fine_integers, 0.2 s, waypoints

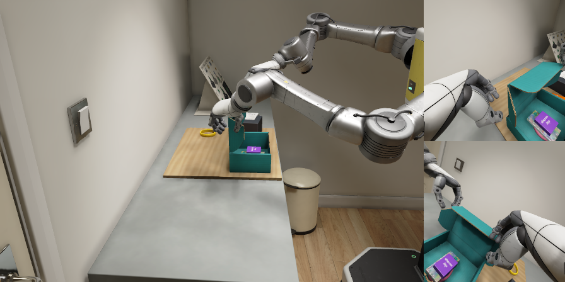R 692 -60 1094, 25 20 -95, 94 20 29, 30, tips 15 28 134, 26 74 135, 6 74 135, -11 72 131. L 771 175 1049, -9 -47 -88, -94 34 -8, 29, tips 15 -28 134, 24 -73 135, 7 -73 135, -11 -74 131. Base. Camera 696 1271 1449, 11 -92 -38, -99 -11 -3
69207,-6003,109391,18797,23710,4865,3023,1483,2754,13357,2553,7388,13547,619,7406,13512,-1101,7185,13106,77132,17479,104945,15535,-22600,4925,2914,1484,-2801,13431,2442,-7326,13539,683,-7343,13493,-1108,-7387,13129,0,0,0

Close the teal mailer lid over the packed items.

71007,-11253,108859,18939,26339,5723,3199,1435,2735,13385,2552,7456,13542,615,7483,13522,-1100,7383,13142,77194,17365,104925,15541,-22597,4909,2940,1470,-2815,13430,2437,-7307,13535,679,-7311,13481,-1105,-7366,13177,-10,1,1
